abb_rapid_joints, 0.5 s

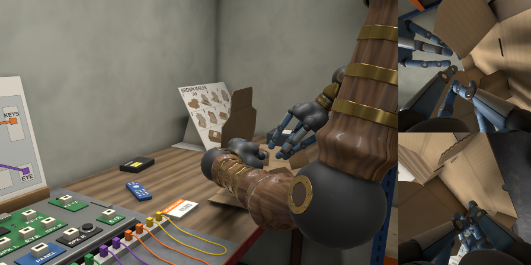R joints -30 -10 28 122 23 -80 -122, 588 -163 109, 50 33 -80, -60 80 -4, 0, tips 0 26 161, 22 5 187, -1 35 190, -32 4 190. L joints 87 17 -112 90 93 -42 -62, 613 -49 86, 40 -89 -22, -43 3 -90, 0, tips 0 -26 162, 32 -6 189, -1 -34 190, -35 -4 191. Torso joints 445. Base. Camera -69 725 401, 76 -62 -22, -63 -78 1
T_ROB_R: MoveAbsJ [-30.1,-10.3,28.4,121.6,22.6,-79.9,-121.6], vmax, fine, tool0;
T_ROB_R: g_MoveTo 0.0;
T_ROB_R: Set_thumb [0.0,26.4,161.5];
T_ROB_R: Set_index [21.7,5.3,187.5];
T_ROB_R: Set_middle [-1.0,34.7,189.8];
T_ROB_R: Set_ring [-31.6,3.6,189.7];
T_ROB_L: MoveAbsJ [87.2,17.1,-111.7,90.4,93.2,-42.1,-61.9], vmax, fine, tool0;
T_ROB_L: g_MoveTo 0.0;
T_ROB_L: Set_thumb [0.0,-25.5,162.3];
T_ROB_L: Set_index [31.9,-5.6,189.5];
T_ROB_L: Set_middle [-0.9,-34.2,189.8];
T_ROB_L: Set_ring [-34.9,-4.0,190.7];
Set_torso [444.9];
Set_base [0.0,0.0,0.0];

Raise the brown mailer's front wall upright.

T_ROB_R: MoveAbsJ [-27.6,-25.8,17.0,130.7,9.1,-61.4,-94.1], vmax, fine, tool0;
T_ROB_R: Set_thumb [0.0,28.1,160.0];
T_ROB_R: Set_index [32.4,5.7,189.5];
T_ROB_R: Set_middle [-1.0,32.2,189.5];
T_ROB_R: Set_ring [-31.6,3.7,189.7];
T_ROB_L: MoveAbsJ [86.6,16.0,-109.7,87.8,95.2,-44.2,-63.5], vmax, fine, tool0;
T_ROB_L: Set_thumb [0.0,-26.6,161.3];
T_ROB_L: Set_index [31.6,-5.6,189.4];
T_ROB_L: Set_middle [-0.9,-32.8,189.4];
T_ROB_L: Set_ring [-54.4,17.9,190.9];
Set_base [0.0,0.2,0.0];
